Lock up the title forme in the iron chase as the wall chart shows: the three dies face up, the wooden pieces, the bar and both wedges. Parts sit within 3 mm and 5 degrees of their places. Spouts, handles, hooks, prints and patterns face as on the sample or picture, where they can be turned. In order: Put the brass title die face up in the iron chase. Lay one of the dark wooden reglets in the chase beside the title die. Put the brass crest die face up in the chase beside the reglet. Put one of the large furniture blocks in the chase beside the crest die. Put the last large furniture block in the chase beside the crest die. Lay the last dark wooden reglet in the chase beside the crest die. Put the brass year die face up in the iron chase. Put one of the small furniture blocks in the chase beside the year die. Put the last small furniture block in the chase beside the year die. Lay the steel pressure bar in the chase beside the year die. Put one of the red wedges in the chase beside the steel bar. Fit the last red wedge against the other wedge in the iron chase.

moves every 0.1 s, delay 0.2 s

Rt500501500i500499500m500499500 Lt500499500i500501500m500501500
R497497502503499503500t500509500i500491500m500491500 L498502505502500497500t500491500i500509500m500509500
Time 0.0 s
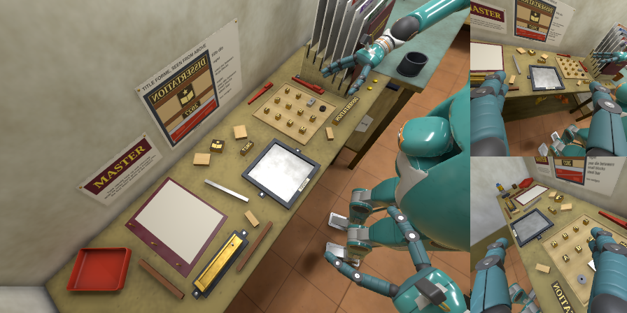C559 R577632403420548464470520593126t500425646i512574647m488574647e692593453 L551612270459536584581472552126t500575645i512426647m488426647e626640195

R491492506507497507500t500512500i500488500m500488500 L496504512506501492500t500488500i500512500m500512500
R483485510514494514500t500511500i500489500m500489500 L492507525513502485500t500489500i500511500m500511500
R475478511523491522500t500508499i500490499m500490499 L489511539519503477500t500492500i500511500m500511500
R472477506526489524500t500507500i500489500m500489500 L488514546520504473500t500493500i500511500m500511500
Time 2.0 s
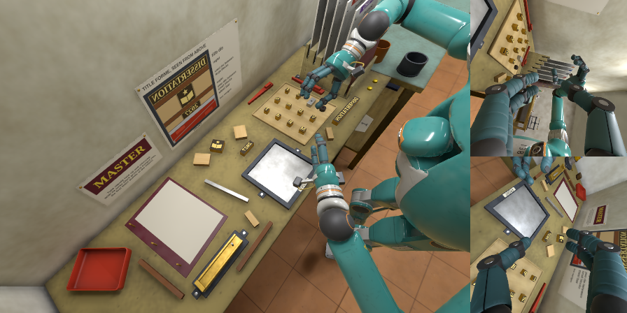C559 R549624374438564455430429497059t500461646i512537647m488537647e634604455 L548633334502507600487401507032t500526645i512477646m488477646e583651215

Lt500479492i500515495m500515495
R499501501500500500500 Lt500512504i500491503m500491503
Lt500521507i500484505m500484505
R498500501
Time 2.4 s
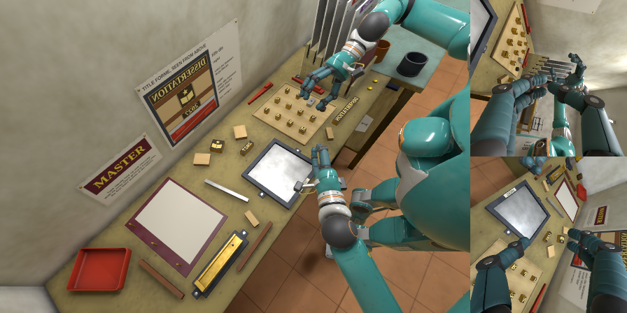C559 R549624374438564455430429497060t500461646i512538647m488538647e634604455 L547632334502507600487401507001t500508639i512489642m488489642e582651215

Re501495501
Re503484502
Re505473503
R497502503500500500500e500500500
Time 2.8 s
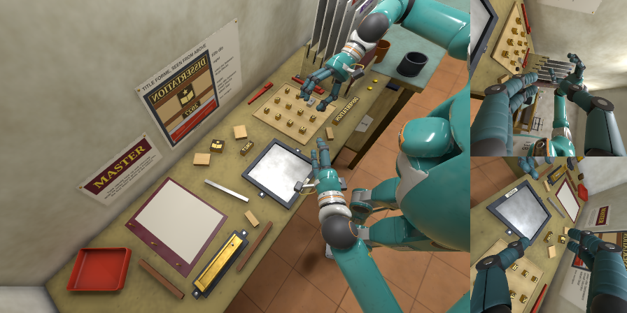C559 R549625374438564455429430497060t500461646i512538647m488538647e634601456 L547632333502507600487401507036t500527645i512474647m488474647e582651215

hold
R500507500499500498500e497515499
L499503501
hold
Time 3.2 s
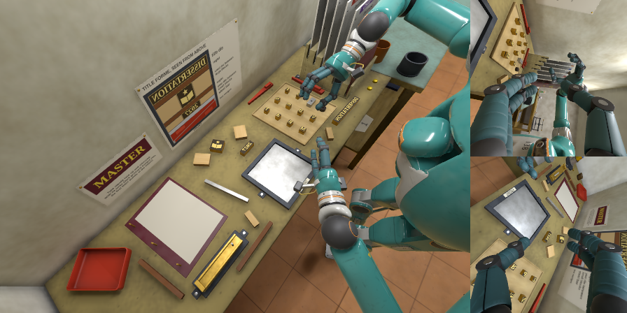C559 R549624374438564455429429497060t500461646i512538647m488538647e634599456 L547632334502507600487401507036t500528645i512474647m488474647e582651215

hold
R502498503
R508497506
R513495510
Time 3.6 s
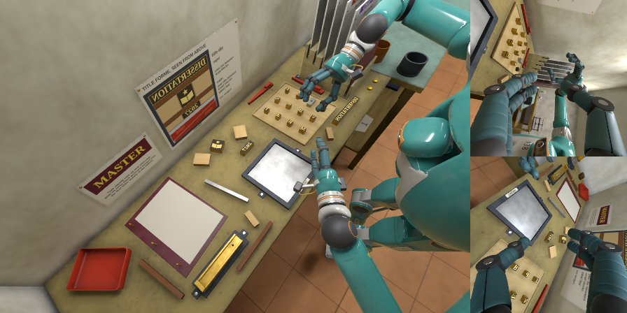C559 R549626374439565454428430497060t500461646i512538647m488538647e634601456 L547633334502507600487401507036t500528645i512474647m488474647e582651215

R518495514
R520494512
R518494509
R512496506
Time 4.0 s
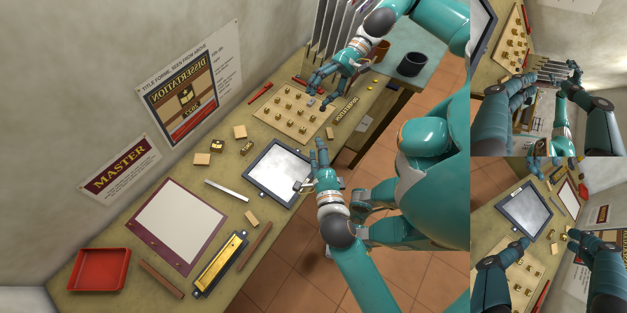C559 R556623379438564454429430497060t500461646i512538647m488538647e644596458 L547633334502507600487401507036t500528645i512474647m488474647e582651215

hold
hold
hold
hold
